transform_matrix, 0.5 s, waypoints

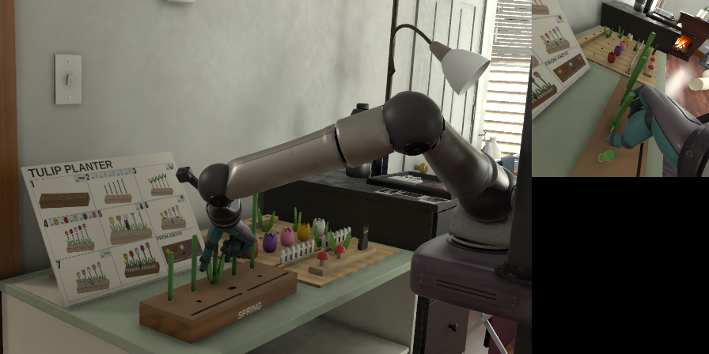R 495 311 94, 36 2 -93, 6 -100 0, 40, tips 15 8 124, 15 84 125, 6 43 68, -10 42 59, -21 40 54. Base. Camera -331 1245 495, 60 -78 -17, -79 -61 5
matrix: 0.931 0.056 0.361 0.495 0.051 -0.998 0.022 0.311 0.361 -0.002 -0.932 0.094; gripper: 0.040; thumb: 0.015 0.008 0.124; index: 0.015 0.084 0.125; middle: 0.006 0.043 0.068; ring: -0.010 0.042 0.059; little: -0.021 0.040 0.054
base: 0.000 0.000 0.000

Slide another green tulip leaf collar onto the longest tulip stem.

matrix: 0.932 0.054 0.359 0.465 0.050 -0.999 0.020 0.248 0.360 0.000 -0.933 0.122; gripper: 0.042; index: 0.015 0.086 0.125; middle: 0.006 0.043 0.074; ring: -0.010 0.039 0.065; little: -0.022 0.040 0.057
